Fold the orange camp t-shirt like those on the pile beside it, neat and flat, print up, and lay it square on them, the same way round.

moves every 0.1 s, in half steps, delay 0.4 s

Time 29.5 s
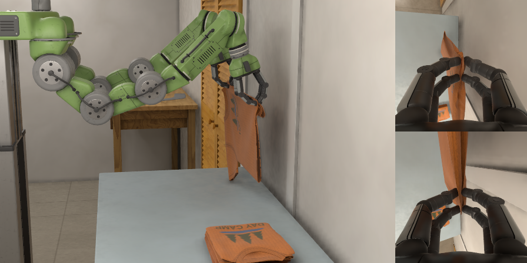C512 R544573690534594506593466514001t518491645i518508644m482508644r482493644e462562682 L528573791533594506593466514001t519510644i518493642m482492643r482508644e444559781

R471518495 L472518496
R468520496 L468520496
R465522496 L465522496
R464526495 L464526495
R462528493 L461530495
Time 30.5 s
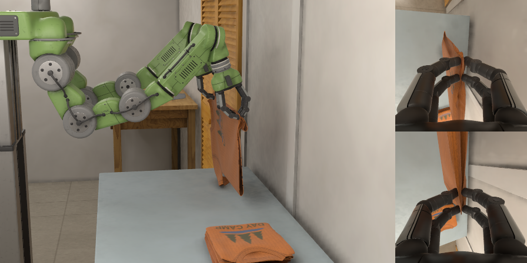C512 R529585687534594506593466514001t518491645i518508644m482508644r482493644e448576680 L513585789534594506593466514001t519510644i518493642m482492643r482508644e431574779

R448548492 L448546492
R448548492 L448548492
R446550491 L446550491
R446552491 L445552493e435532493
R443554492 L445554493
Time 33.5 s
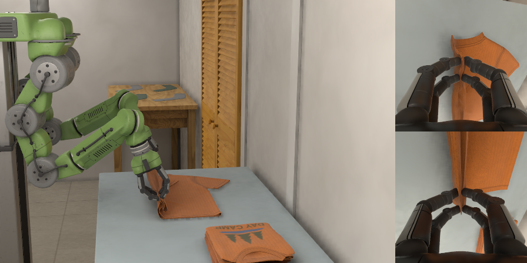C512 R468647678534594505593466514001t518491645i518508644m482508644r482493644e380625677 L452647779533594506593466514001t519510644i518493642m482492643r482508644e359615774

Re487482500
Re489482501
Le500504500
hold
hold
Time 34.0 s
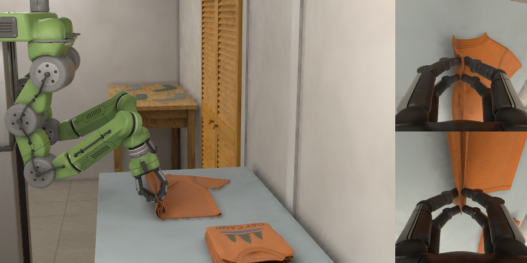C512 R467648678534594505593466514001t518491645i518508644m482508644r482493644e378625677 L451648779533594506593466514001t519510644i518493642m482492643r482508644e358615774

hold
hold
hold
hold
hold
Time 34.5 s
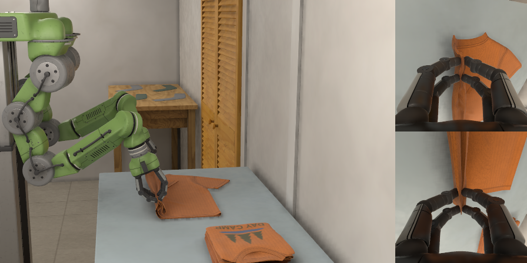C512 R467648678534594505593466514001t518491645i518508644m482508644r482493644e377624677 L451648779533594506593466514001t519510644i518493642m482492643r482508644e358616774

hold
R496502499 L496502499
R494506498 L494506498
R491510498499500502500 L491510498499500502500
R488512499499500504500 L488514499
R484516498 L484516498499498504500
R481518495499500504500 L480518497498500506500
R477520497499500504500 L477520497498500506500
R474522498499500507500 L475522496501500506500
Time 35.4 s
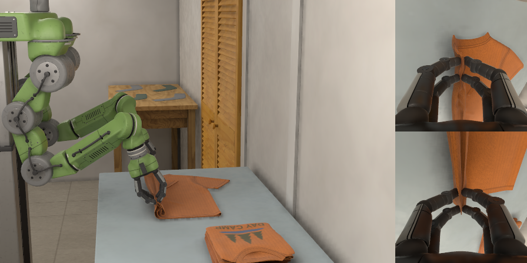C512 R465650678532595505593467514001t518491645i518508644m482508644r482493644e376624677 L450650779533594505593467514001t519510644i518493642m482492643r482508644e357616773

R472522496499500507500 L474522495501500506500
R474520495498500506500 L472520496499500507500e484508501
R474518495498500506500 L472518496498500506500
R500500500500500500500 L500500500500500500500
hold
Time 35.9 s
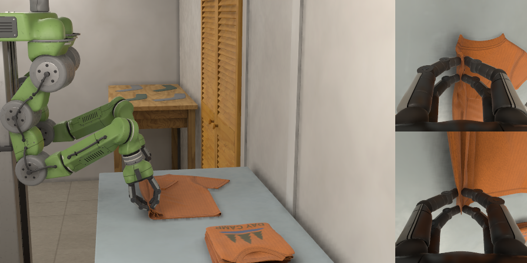C512 R459655677527596505595472515001t518491645i518508644m482508644r482493644e371623677 L444655778528596505595472514001t519510644i518493642m482492643r482508644e352616774

hold
R500500500
hold
hold
hold
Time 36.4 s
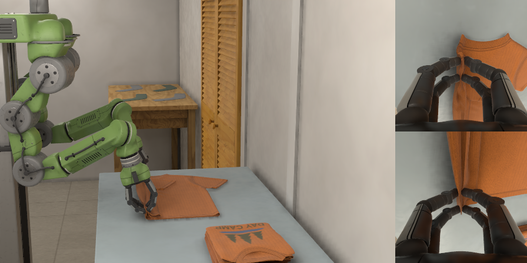C512 R458656677526596504595473515001t518491645i518508644m482508644r482493644e370624677 L442656778526596504595473515001t519510644i518493642m482492643r482508644e352617774

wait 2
R496500499500500503500t500521488i500470482m500470482r500529482 L496500499500500503500i500529482m500531481r500469480
R491502498499500507500t500520489i500472483m500472483r500527483 L491500498498500506500t500480489i500526485m500528484r500472483
R490502497498500509500t500515493i500479489m500478489r500520489 L488502499498500509500t500484492i500520490m500522488r500478488
R488502499498500509500t500503499i500495498m500494498r500505498 L488502499498500509500t500486494i500518492m500520491r500480490
R500500500500500500500t500495501i500506502m500506502r500493502 L500500500500500500500t500490496i500512495m500514494r500486494
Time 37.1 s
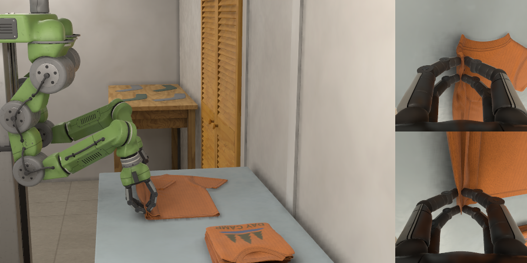C512 R458656677526596504595473515001t518491645i518508644m482508644r482493644e370624677 L442656778526596505595474515001t519510644i518493642m482492643r482508644e352617774

Rt500494501i500508502m500507502r500492502 Lt500499499i500501500m500502499r500498499
Rt500494501i500508502m500508502r500492502 Lt500505501i500493503m500494502r500506502
Rt500497501i500505501m500504501 Lt500506501i500491503m500492502r500508502
Ri500501500m500501500r500499500 Lt499505502i500491503m500492502r500508502
Rt500501500 Lt499502501i500496501m500496501r500504501
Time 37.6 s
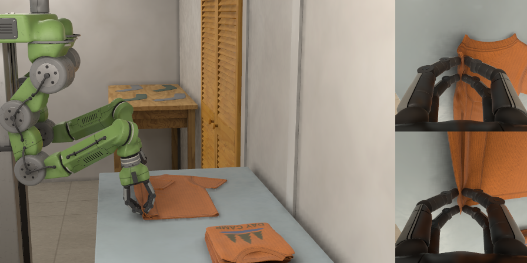C512 R457657677523597504596477515007t518488646i518511645m482511646r482489645e371624677 L441657778522597504596477515002t519510645i518493643m482492644r482509644e353616774

Rr500501500 Lm500499500r500501500
Lt500499500i500501500m500501500
Rt500498500i500502500m500502500r500498500 Lt500501500i500499500m500499500r500501500
R497498500500500503500t500497500m500503500r500497500 L498498499500500503500t500502500i500498500m500498500r500502500
R497498500499500504500t500498500m500502500r500498500 L498498499499500504500t500501500m500499500
